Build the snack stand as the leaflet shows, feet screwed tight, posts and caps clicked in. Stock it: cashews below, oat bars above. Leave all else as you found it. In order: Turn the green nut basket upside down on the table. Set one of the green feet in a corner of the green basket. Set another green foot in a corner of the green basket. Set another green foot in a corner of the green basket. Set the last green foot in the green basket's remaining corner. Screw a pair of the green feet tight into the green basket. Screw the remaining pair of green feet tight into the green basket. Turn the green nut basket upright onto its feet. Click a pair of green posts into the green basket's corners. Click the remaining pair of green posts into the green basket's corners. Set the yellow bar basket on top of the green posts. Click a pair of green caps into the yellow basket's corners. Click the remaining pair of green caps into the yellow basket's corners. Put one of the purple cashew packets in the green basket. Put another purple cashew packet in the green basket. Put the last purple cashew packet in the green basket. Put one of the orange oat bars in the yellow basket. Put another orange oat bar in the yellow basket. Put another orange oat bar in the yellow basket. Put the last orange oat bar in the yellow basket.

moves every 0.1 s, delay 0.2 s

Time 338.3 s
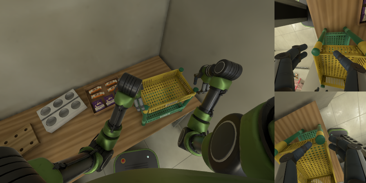C559 R588659348501600497520496402044t500469646i512530646m488530647e562657272 L500659323531594485472524593073t500545646i512456647m488456647e455656256

L468521519487452477500
R499497498 L470522519487451477500
L472523519488451477500
R499497500 L473523518488451477500
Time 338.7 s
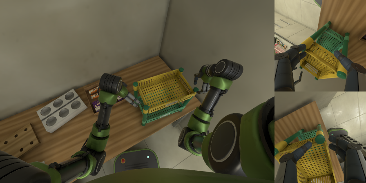C559 R588658348501600497520497402044t500469646i512530646m488530647e562657273 L490665330560580497439548563074t500546646i512455646m488455647e448658251

R500497499 L475523516488451477500
R500497499 L476523515488451477500
R500497498 L478523513487451477500
R499496498 L479522513487451478500
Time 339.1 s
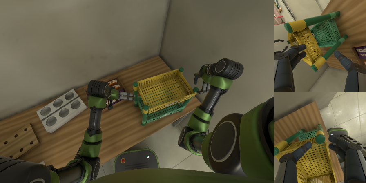C559 R588657348501600497520497402044t500469646i512530646m488530647e563657273 L483672337573564524432571518074t500546646i512455646m488455647e444659242

R499496499 L481522512487451478500
R499496499 L482522511486451478500
R500496499 L483522510486451478500
R500496499 L484522509485451478500
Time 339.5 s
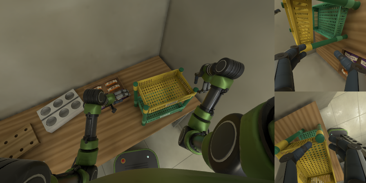C559 R588656349501600497520497402044t500469646i512530646m488530647e563656274 L476679342566552554454585475074t500546646i512455646m488455647e443660233

R500496499 L485522509485451478500
R500496499 L485522508484451478500
R499496499 L485521508484452478500
R499496499 L485521508483452478500
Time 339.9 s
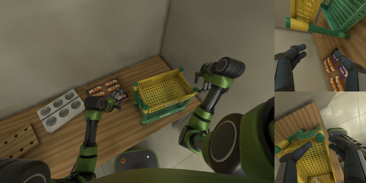C559 R588655349501600497520497402044t500469646i512530646m488530647e563656275 L471686346542549576498585447074t500546646i512455646m488455647e443659228

R499496499 L485521508483452478500
L484522508483452477500
R500497499 L482522509483452477500
R500497498 L481522510483452477500
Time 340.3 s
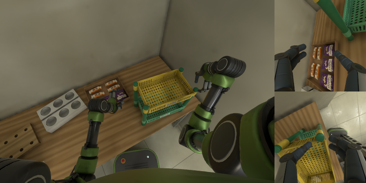C559 R588654349501600497520497402044t500469646i512530646m488530647e563656276 L465693349512557581547569445074t500546646i512455646m488455647e442659228

R500497498 L479522512482452477500
L478523513483453477500
R499498499 L475524515483453476500
R499498499 L473524516484453476500
